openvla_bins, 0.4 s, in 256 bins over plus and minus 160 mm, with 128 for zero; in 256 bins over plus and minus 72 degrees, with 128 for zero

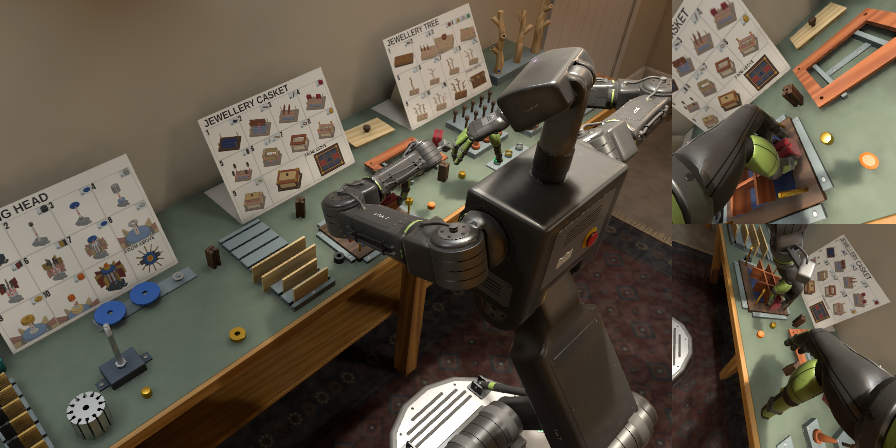R 386 -176 1682, 1 74 68, -100 2 -1, 96, tips 15 -12 123, 21 106 124, 4 106 125, -13 107 122, -28 104 102. L 158 -74 1686, 1 75 66, 68 48 -56, 15, tips 15 -25 124, 15 -65 126, 7 -45 63, -10 -43 56, -22 -42 51. Base. Camera 1125, -1 -75 -67

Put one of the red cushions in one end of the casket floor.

128 128 128 128 128 128 255 128 128 128 128 128 128 128 128 128 128 128 128 128 128 128 128 130 130 128 128 128 0 128 128 128 128 128 128 128 128 128 128 128 128 128 128 128 128 128 128
